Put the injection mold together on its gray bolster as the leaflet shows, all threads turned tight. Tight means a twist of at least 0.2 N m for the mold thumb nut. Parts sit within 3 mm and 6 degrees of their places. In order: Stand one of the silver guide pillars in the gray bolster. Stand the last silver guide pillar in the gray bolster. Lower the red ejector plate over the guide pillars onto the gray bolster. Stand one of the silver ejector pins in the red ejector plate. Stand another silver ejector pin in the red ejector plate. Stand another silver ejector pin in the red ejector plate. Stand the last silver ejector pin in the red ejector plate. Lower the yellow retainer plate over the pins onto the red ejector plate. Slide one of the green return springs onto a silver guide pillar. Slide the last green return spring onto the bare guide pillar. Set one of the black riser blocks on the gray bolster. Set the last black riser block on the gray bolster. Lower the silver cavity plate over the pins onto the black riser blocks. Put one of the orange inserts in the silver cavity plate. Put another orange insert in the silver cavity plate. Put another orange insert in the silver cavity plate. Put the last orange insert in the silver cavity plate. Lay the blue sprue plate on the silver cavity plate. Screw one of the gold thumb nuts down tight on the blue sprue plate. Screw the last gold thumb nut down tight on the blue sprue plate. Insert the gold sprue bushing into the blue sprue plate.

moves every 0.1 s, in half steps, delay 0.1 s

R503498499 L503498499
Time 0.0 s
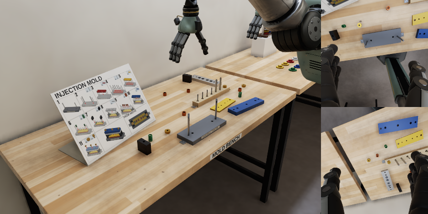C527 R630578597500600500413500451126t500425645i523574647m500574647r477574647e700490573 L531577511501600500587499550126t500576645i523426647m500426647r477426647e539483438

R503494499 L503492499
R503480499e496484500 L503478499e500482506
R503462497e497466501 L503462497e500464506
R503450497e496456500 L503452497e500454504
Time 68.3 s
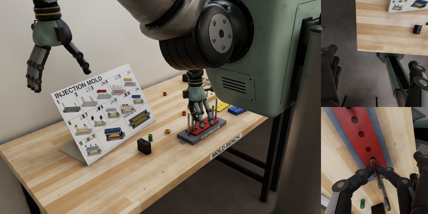C527 R537644503504600491543490411001t500490645i523577645m500508646r477577645e592537539 L436563418501600500572499569126t500576645i523426647m500426647r477426647e462469349

hold
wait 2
R502498501
R501500503
hold
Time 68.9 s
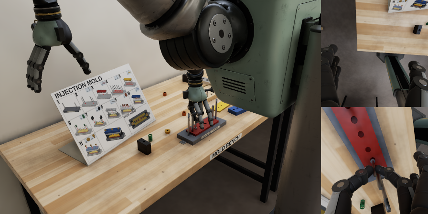C527 R537644503504600491544490411001t500490645i523577645m500508646r477577645e592537539 L436563418501600500572499569126t500576645i523426647m500426647r477426647e462469349

hold
R503498499
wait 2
R503498497501498498500
R505498498
hold
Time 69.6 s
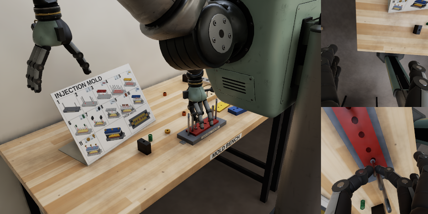C527 R537645503504600491544490411001t500490645i523577645m500508646r477577645e591537539 L436563418501600500572499569126t500576645i523426647m500426647r477426647e462469349

hold
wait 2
R501500498
R501502498
R503504499
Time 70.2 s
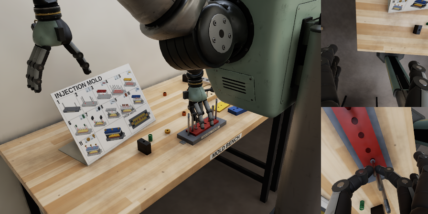C527 R537645503505599491544490411001t500490645i523577645m500508646r477577645e591537539 L436563418501600500572499569126t500576645i523426647m500426647r477426647e462469349

R503504499
R503504499
hold
R502500501
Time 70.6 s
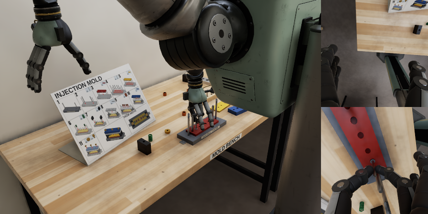C527 R538646503505599491544490411001t500490645i523577645m500508646r477577645e591538538 L436563418501600500572499569126t500576645i523426647m500426647r477426647e462469349

hold
hold
R503502499
R503504499
hold
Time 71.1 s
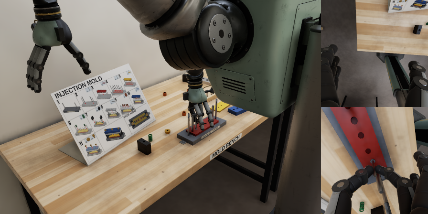C527 R538646503505599491544490411001t500490645i523577645m500508646r477577645e591538538 L436563418501600500572499569126t500576645i523426647m500426647r477426647e462469349

Rt500506498m500491496
Rt500502499m500497499
Rt500499500m500501500
hold
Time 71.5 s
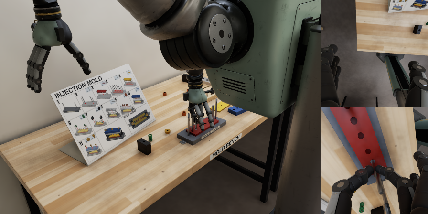C527 R538646503505599491544490411002t500489645i523577645m500509647r477577645e591538538 L436563418501600500572499569126t500576645i523426647m500426647r477426647e462469349

Rt500499500
Rt500499500m500501500
Rt500497500i500502499m500503500r500502499
Rt500494500i500509495m500506500r500509495
Rt500495500i500514493m500505500r500514493
Rt500498500i500518489m500503500r500518489
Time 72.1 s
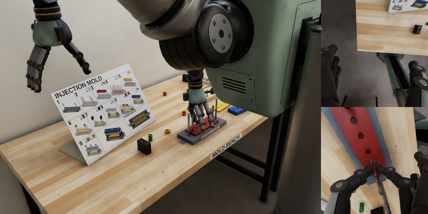C527 R538647503505599491544490411009t500486645i523580644m500512647r477580644e591538538 L436563418501600500572499569126t500576645i523426647m500426647r477426647e462469349

Ri500514491r500514491
Ri500510492r500510492
Ri500507495r500507495
hold
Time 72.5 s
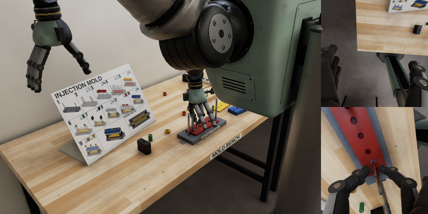C527 R538647503505599491544490411014t500483645i523598633m500515647r477598633e591538538 L436563418501600500572499569126t500576645i523426647m500426647r477426647e462469349

Ri500502498r500502498
R503496499
R503476499i500501499r500501499
R502452501i500502498r500502498
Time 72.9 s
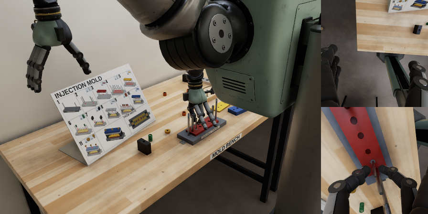C527 R538646503505599491544490411014t500484645i523600632m500515647r477600632e591538538 L436563418501600500572499569126t500576645i523426647m500426647r477426647e462469349

R504434510
R511430526501500498500i500504496r500504496
R518438552i500504496r500503497
R525456577500500500500t500498500m500501500r500503498e552462506
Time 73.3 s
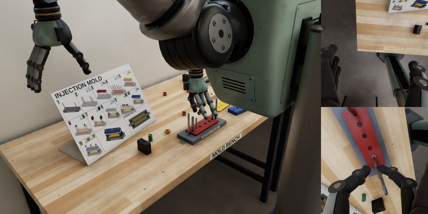C527 R538634506505600491544490411014t500484645i523599632m500515647r477599632e595531539 L436563418501600500572499569126t500576645i523426647m500426647r477426647e462469349

R528472591m500502500
R529484598r500504497
R529492598
R528494597502500501500r500501499
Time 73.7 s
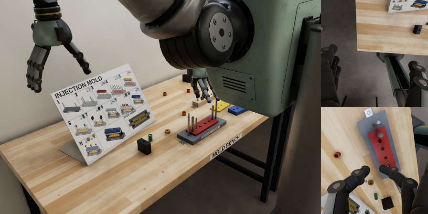C527 R544627525505599491544490411017t500482645i523599632m500517647r477602630e607525540 L437563418501600500572499569126t500576645i523426647m500426647r477426647e462469349

R528498597
R530500596
R530500596r500502498
R528500597502502501500e496494500
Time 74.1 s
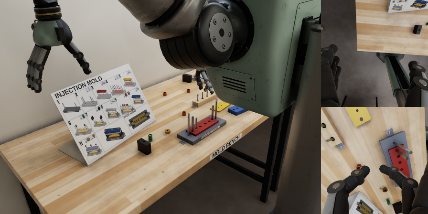C527 R551626547504600491544490411018t500482645i523599632m500517647r477601631e613525540 L436563418501600500572499569126t500576645i523426647m500426647r477426647e462469349

R528502597
R526504595
R528512596
R527520593
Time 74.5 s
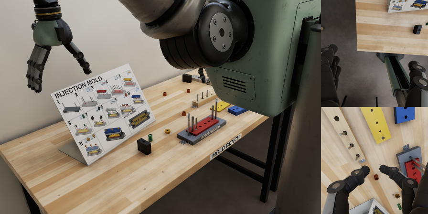C527 R557627569504600491543491410018t500482645i523599632m500517647r477601631e611525540 L437563418501600500572499569126t500576645i523426647m500426647r477426647e462469349

R525538583
R519552570
R511556541
R506548513
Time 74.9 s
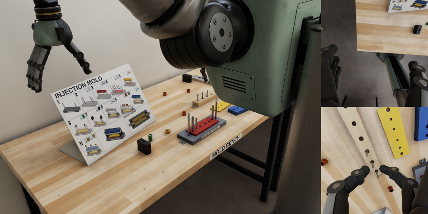C527 R563635588504600491544490411018t500482645i523599632m500517647r477601631e600531540 L437563418501600500572500569126t500576645i523426647m500426647r477426647e462469349

R503526499
R501506496
hold
R503498497502500501500
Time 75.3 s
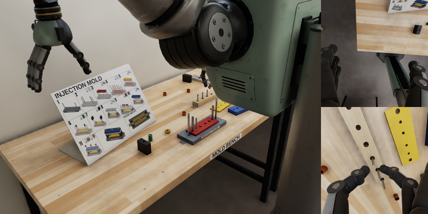C527 R563642590504600492544491411018t500482645i523599632m500517647r477601631e597536539 L437563418501600500572499569126t500576645i523426647m500426647r477426647e462469348

hold
hold
hold
hold
